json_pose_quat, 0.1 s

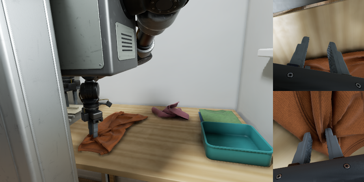R 284 101 30, 0 5 -100, -50 -87 -4, 26. L 369 270 143, 0 0 -100, 91 -42 0, 36. Base. Camera -300 -298 388, 93 28 -24, 28 -96 -5
{"right": {"position": [0.284, 0.101, 0.030], "rotation": [0.025, -0.966, 0.259, 0.008], "gripper": 0.026}, "left": {"position": [0.369, 0.270, 0.143], "rotation": [0.001, -0.844, -0.537, 0.000], "gripper": 0.036}, "base": [0.000, 0.000, 0.000]}

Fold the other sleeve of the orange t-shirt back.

{"right": {"position": [0.285, 0.102, 0.036], "rotation": [0.025, -0.966, 0.258, 0.007]}}
